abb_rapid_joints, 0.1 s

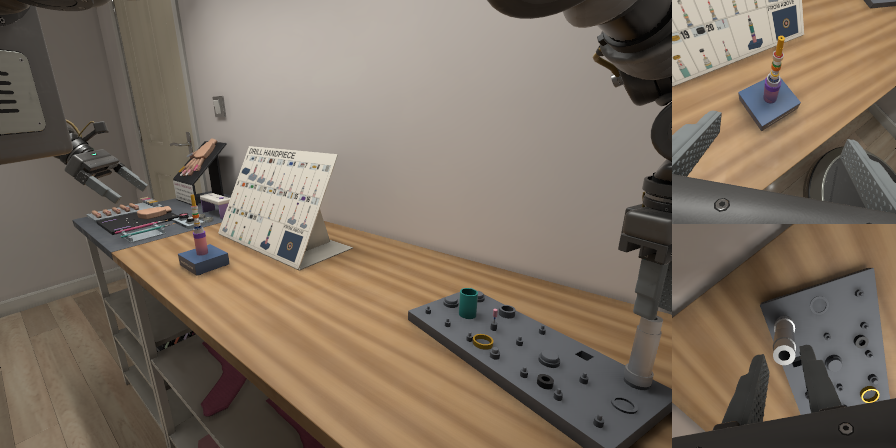R joints 83 84 -120 47 -60 24 -156, 250 -831 139, 0 -1 -100, -58 82 -1, 30. L joints 92 41 -123 103 -14 11 72, 542 130 211, 13 -72 -68, -98 -18 0, 110. Torso joints 848. Camera -221 -543 390, 93 21 -31, 20 -98 -5
T_ROB_R: MoveAbsJ [82.7,84.3,-120.1,46.6,-60.2,23.8,-156.2], vmax, fine, tool0;
T_ROB_R: g_MoveTo 29.9;
T_ROB_L: MoveAbsJ [92.3,41.4,-122.9,102.8,-14.0,11.1,72.4], vmax, fine, tool0;
T_ROB_L: g_MoveTo 110.0;
Set_torso [847.8];

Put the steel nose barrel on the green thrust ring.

T_ROB_R: MoveAbsJ [77.4,82.8,-120.8,46.2,-54.5,26.8,-152.1], vmax, fine, tool0;
